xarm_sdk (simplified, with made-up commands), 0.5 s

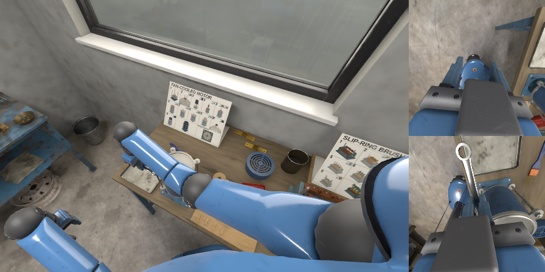R 521 169 254, -2 2 -100, 76 -65 -3, 13. L 330 444 224, 13 12 -98, 67 -75 0, 58. Base. Head -13 53. Camera 98 -12 953, 59 -13 -79, -22 -98 0
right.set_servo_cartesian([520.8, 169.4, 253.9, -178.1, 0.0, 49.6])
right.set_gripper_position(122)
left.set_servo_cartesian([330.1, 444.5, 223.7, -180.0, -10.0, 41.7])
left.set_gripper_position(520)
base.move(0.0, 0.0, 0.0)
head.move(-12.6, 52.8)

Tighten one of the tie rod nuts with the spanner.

right.set_servo_cartesian([547.7, 135.2, 254.7, -179.6, -0.1, 21.4])
right.set_gripper_position(0)
left.set_servo_cartesian([332.6, 442.5, 223.7, -179.8, -10.0, 41.7])
head.move(-12.5, 52.7)
